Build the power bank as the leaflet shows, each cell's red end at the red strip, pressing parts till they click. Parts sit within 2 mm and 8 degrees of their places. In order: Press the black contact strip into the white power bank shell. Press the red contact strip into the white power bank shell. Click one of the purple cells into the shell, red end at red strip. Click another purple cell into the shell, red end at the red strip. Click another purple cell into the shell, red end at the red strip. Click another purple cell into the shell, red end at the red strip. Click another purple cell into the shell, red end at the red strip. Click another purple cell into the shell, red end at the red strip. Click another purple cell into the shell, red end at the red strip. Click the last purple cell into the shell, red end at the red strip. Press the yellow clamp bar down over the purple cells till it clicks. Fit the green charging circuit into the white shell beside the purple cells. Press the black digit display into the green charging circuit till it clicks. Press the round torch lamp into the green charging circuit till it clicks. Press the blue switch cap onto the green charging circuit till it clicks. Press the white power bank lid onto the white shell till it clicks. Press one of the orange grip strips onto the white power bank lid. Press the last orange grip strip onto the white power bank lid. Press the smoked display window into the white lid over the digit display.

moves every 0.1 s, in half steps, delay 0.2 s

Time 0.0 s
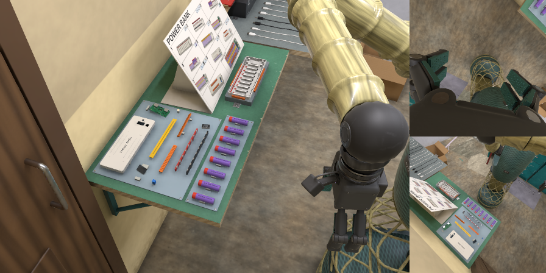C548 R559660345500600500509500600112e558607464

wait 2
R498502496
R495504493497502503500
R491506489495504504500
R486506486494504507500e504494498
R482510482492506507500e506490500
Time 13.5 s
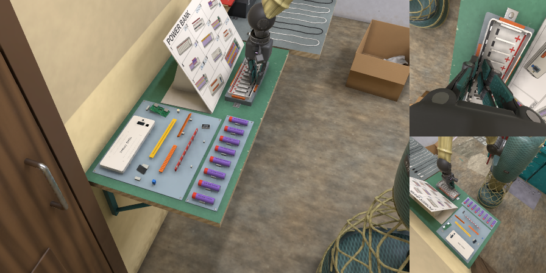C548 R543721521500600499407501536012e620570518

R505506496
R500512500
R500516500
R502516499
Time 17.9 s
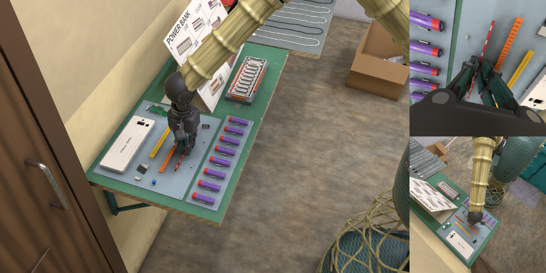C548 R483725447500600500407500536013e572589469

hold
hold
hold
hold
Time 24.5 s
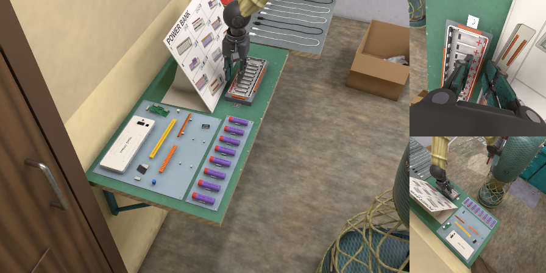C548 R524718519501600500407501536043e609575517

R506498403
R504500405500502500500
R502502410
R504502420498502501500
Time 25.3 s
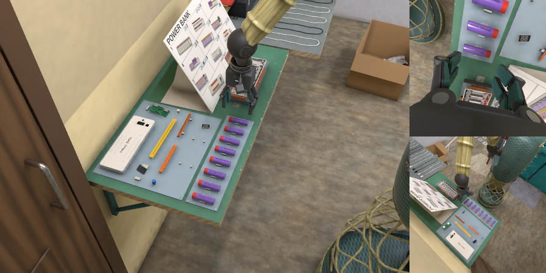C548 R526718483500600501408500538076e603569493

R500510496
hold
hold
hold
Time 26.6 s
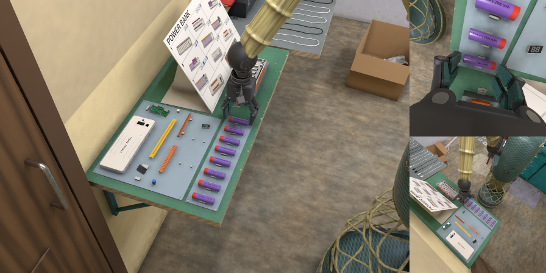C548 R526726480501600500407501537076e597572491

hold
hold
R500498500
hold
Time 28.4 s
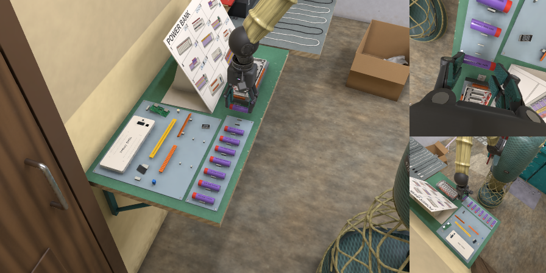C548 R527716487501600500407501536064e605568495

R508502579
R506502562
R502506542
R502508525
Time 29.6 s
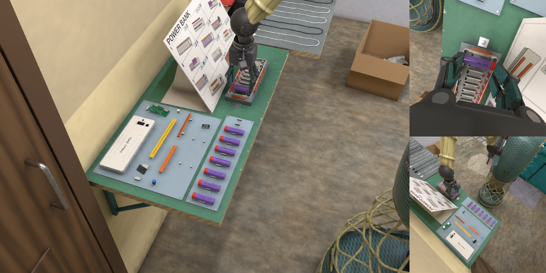C548 R529718510501600500407501536064e611571511

R500514500
R499508498
hold
R502500499500500500510
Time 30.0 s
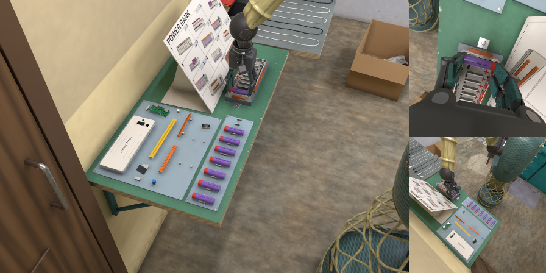C548 R529722510501600500407501536064e608573510

R500500500500500500508
R500500500
hold
hold
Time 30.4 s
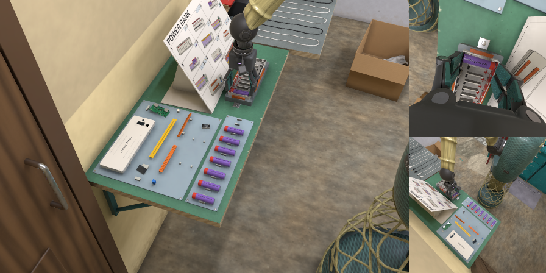C548 R529722510501600500407501536072e607573510

R500492500
R500484500
R502484499
R502490499
R500496500
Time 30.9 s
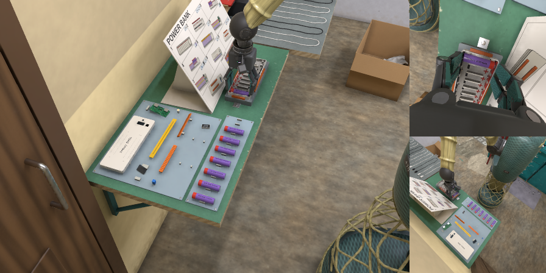C548 R529720510501600500407501536072e608572510

hold
R500500500500500500476
hold
hold
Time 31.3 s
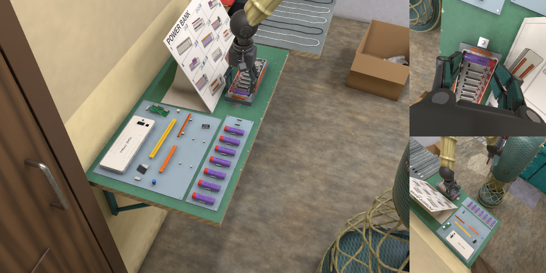C548 R529719510501600500407501536072e609572510

hold
hold
R502506499
R502516499
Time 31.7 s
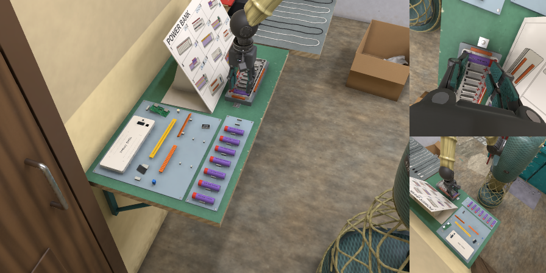C548 R529719510501600500407501536048e609572510

R499518498
R499520498
R499522498
hold
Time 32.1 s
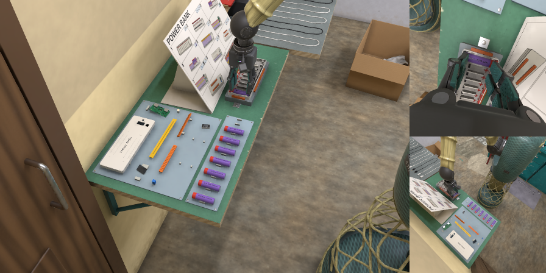C548 R529720510501600500407501536048e609572511

hold
R500502500
R498486496
R496478480
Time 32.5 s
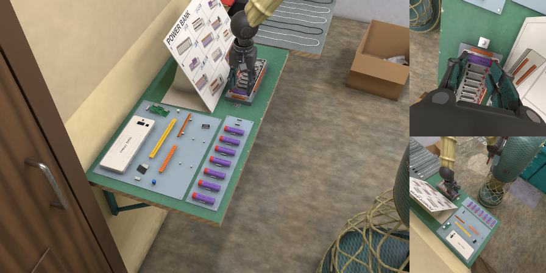C548 R529720510501600500407501536048e609572511

R494476459501500502528
R491486435
R486494419
R486498407499498498500
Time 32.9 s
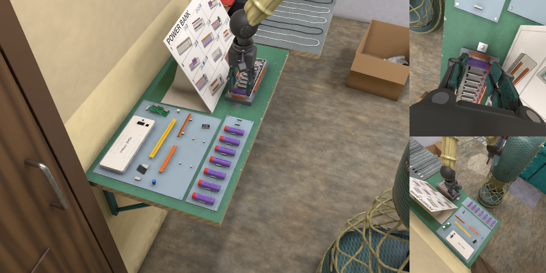C548 R528717506501600500407501536049e610570508

R486500402
R486502407
R487504415
R488508429
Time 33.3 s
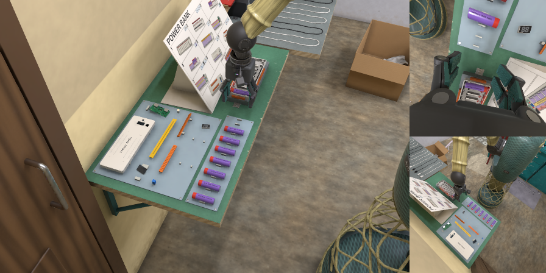C548 R526716489501600500406501535076e605569496

R491514445
R494520470
R499520487
R501512497
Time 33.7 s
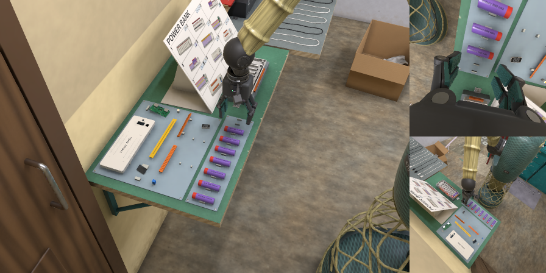C548 R523718471501600501406501535076e599569486

hold
hold
R498510501499498503500
R498522501
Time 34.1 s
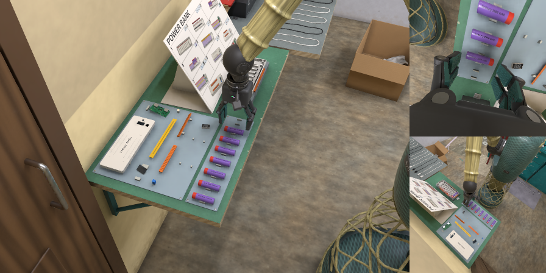C548 R522721469501600500406501535076e597570485

R498524501
R499520498
R499514498
R500508500
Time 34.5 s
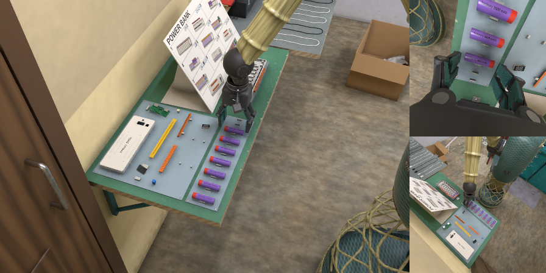C548 R522724470500600500406500534076e595572485

R500504500
hold
R502500499500500500481
hold
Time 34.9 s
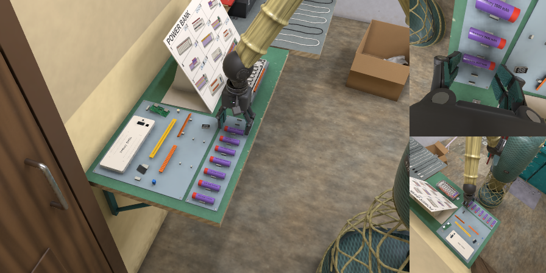C548 R522726470500600500406500534076e593573485

hold
hold
hold
hold
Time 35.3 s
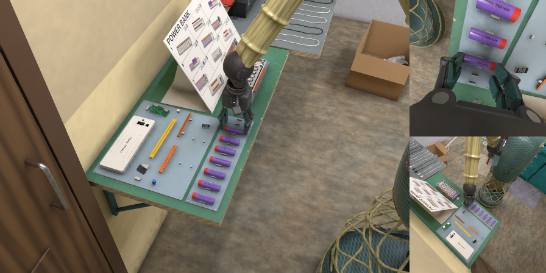C548 R522726470500600500406500534064e593573485

R499490498501500502490
R499478498
R501464502500502500500
R504454509
R507454534
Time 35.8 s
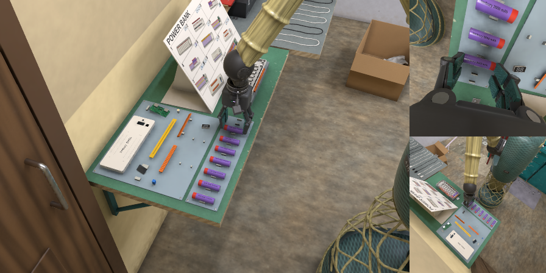C548 R522724469499600500406499534064e595572485

R512462560
R514476583
R517490595
R518496596502500499500
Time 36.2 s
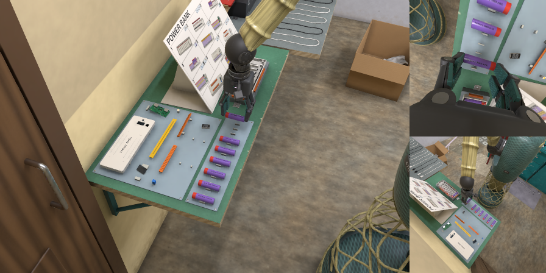C548 R523715476499600500406500535064e603568491

R519498594
R519500588
R515500580
R513502568
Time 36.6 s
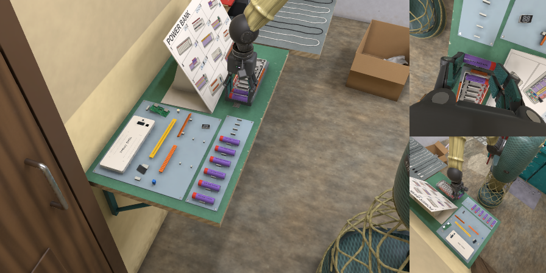C548 R528714497500600499406500535064e610569504

R509504553502502499500
R505506534
R504506520
R503504507
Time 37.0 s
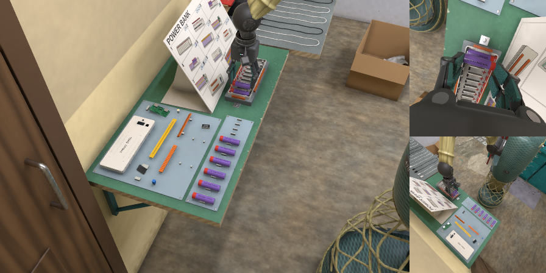C548 R530715511500600499407500535064e615570513

R501502502
hold
hold
R501510497
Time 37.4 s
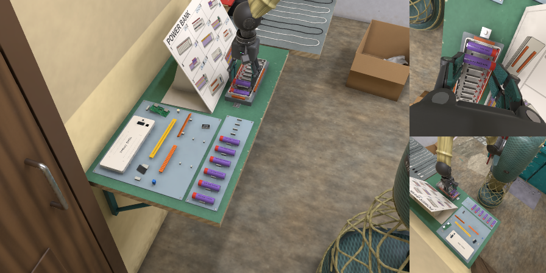C548 R531716515500600500407500536064e615571514

R501522497
R499524498
R500520500
R502512499
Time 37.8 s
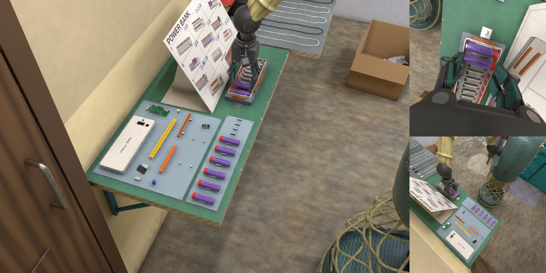C548 R531719515500600500407500536064e613572514

R502508499
hold
R499500498500498500510
R499500498500498500508
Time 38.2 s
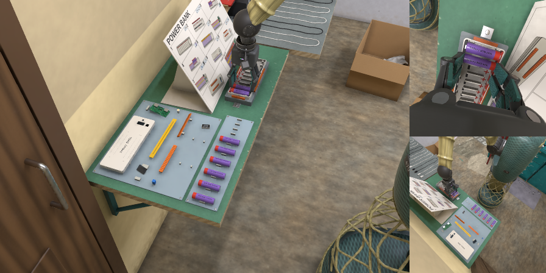C548 R531722515500600500407500536064e611573514

R500500500500500500500
hold
R500498500
R502492499
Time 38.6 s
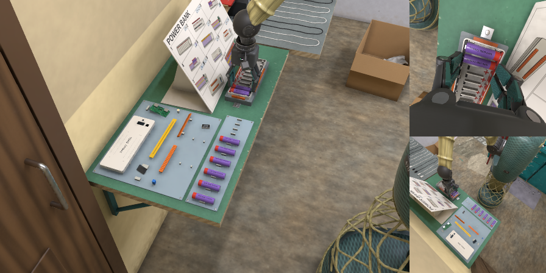C548 R531722515500600500406500535072e611573515

R501484497
R499484498
R500488500
hold
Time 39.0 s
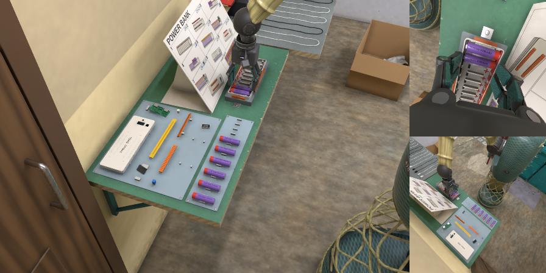C548 R531720515500600500406500535072e612573515

R500498500499500498500
R499500498499500498476
hold
hold
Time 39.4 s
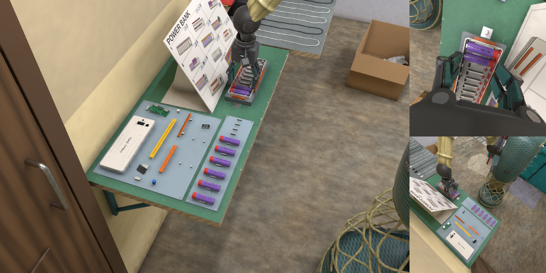C548 R531719515501600500407501535072e613572515

hold
R500500500
R500508500
R500516500
R500516500
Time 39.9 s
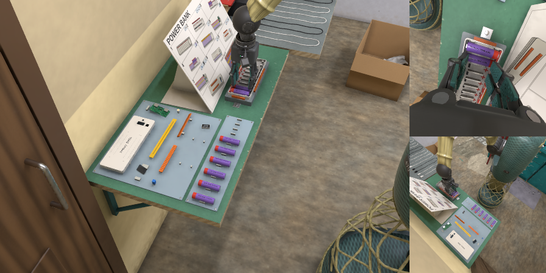C548 R531719515501600500407501535048e612572515

R500520500
R500522500
hold
hold
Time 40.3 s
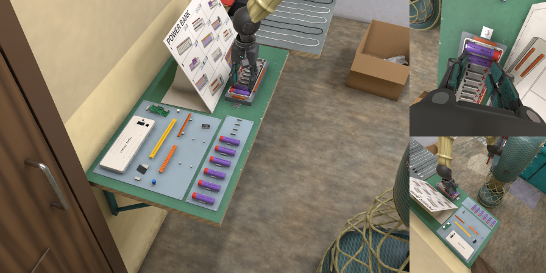C548 R531720515501600499406501535048e612573516

R502502499
R500486496
R495478478
R492476454503500501528
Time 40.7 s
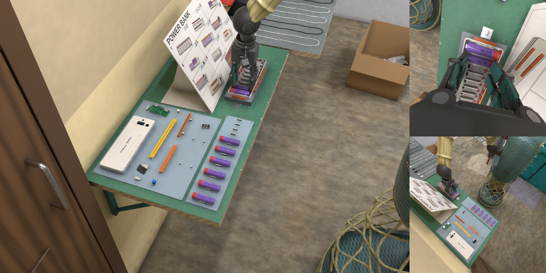C548 R531720515501600499407501535048e612573516

R486486430
R480494413
R477498401
R476500393
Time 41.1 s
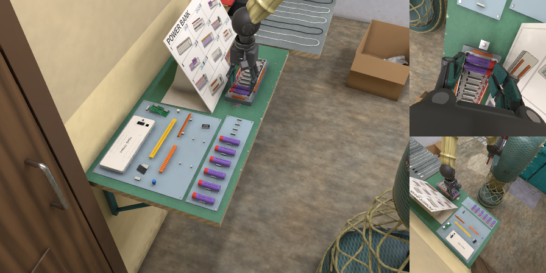C548 R529716506500600500406500535073e611570509

R477500391e467496429
R476500393e469498430
R477500397e472500438
R480502404e474502446
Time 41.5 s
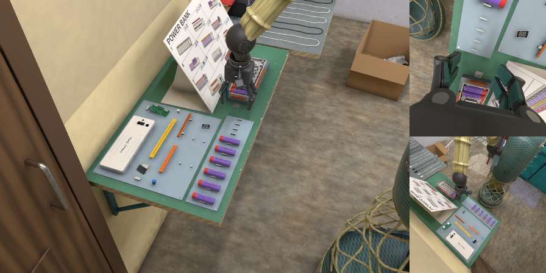C548 R524716484501600501407500536076e604569494

R483508421e475506454
R486514439e477510464
R492520464e479510480
R496520484e482510494
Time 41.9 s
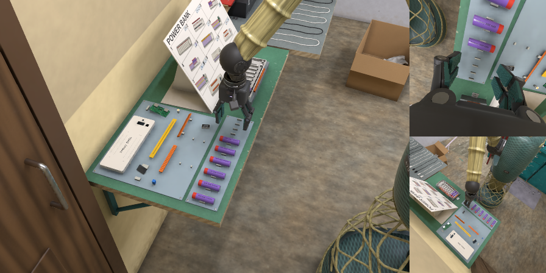C548 R519717464501600501407500536076e597569480

R498514496498500501500e491506499
R500504500
hold
hold
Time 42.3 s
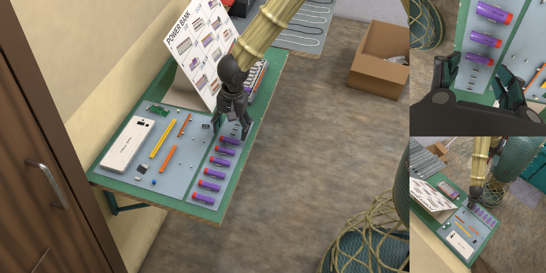C548 R518721459501600500407500536076e594571477

R500512500
R498522501
R498524501
R500520500
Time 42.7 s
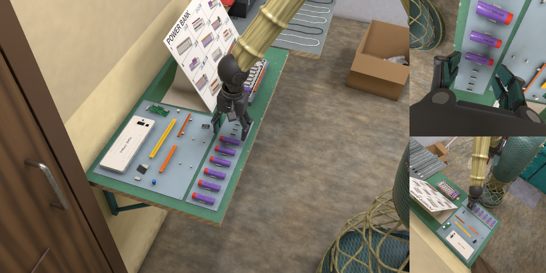C548 R518721459500600500407500536076e593571477

R502514499
R500508500
hold
hold
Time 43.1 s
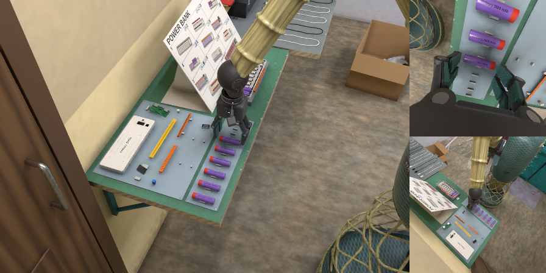C548 R518726459500600500407500536076e590574476

R500500500500500500481
hold
hold
hold
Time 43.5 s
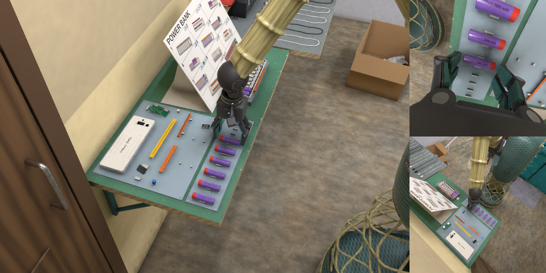C548 R518726459500600500407500536076e590574477

hold
hold
R502490499500500500490
R502478499
R502462504
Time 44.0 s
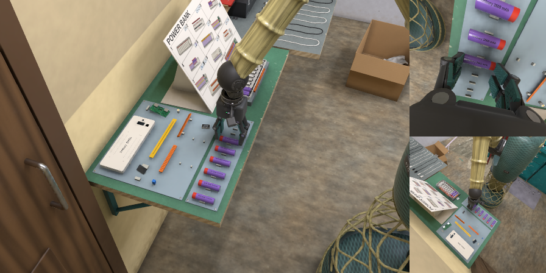C548 R518726459500600500407500536064e590574477

R503452512
R511454537
R517460567
R522476590
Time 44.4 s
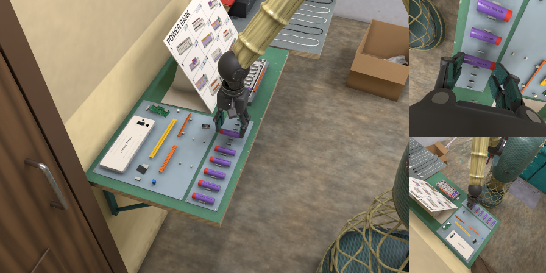C548 R519718461500600500407500536064e595570478

R524492600
R525500602
R525500602
R525498602
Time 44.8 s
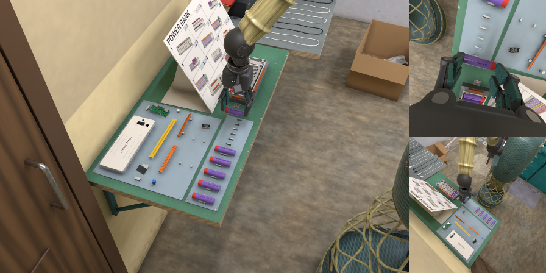C548 R523714481500600499407500536064e604568491

R524498600
R522500597
R521500589
R518502577
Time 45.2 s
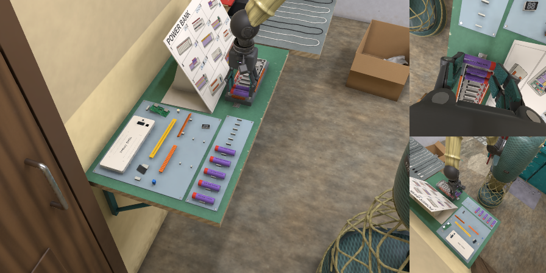C548 R528714500500600499407501536064e611569506

R514502561
R508506540
R505508522
R504506509
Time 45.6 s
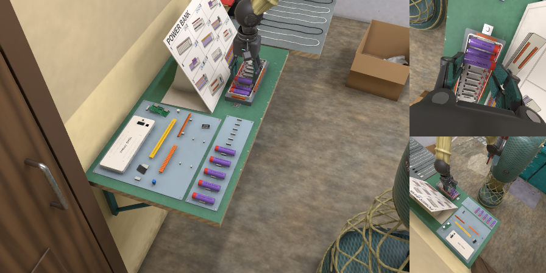C548 R533715518500600499407501536064e617571516

hold
hold
hold
hold
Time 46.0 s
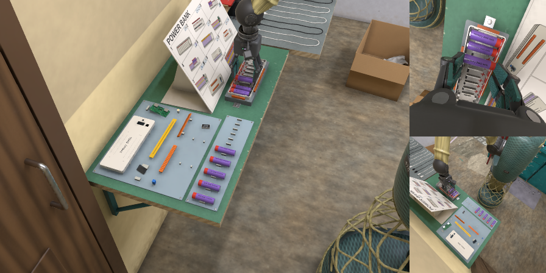C548 R533716520500600500407501536064e617572518

hold
R499498498
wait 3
R499512498
R499524498500502500500
R500526500
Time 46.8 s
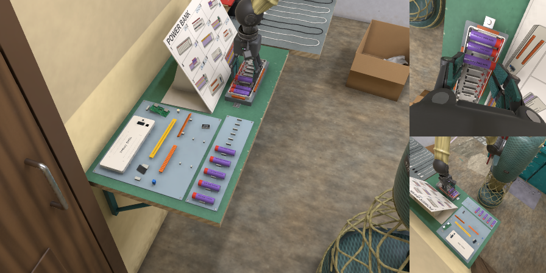C548 R533716520500600500407501536064e617571517

R502520499
R502514499
R498512501
hold
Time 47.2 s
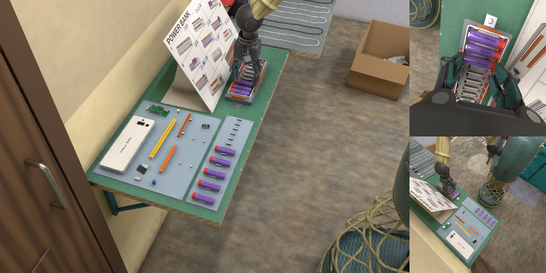C548 R534721520500600500407500536064e614573518

R501500497500500500510
R501500497500500500508
hold
hold
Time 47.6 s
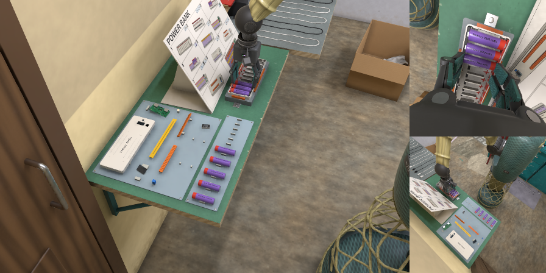C548 R533722520501600500407501536070e613574518

R500496500
R500490500
R500486500
R502486499
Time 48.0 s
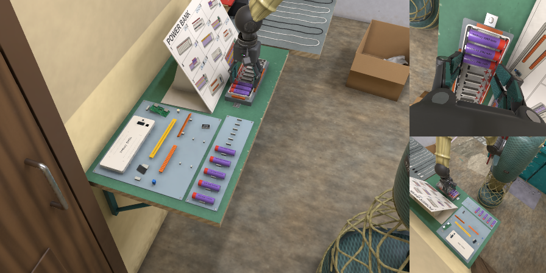C548 R533722520501600500407501536072e613574518

R502490499
hold
R500498500
R500498500500500500476
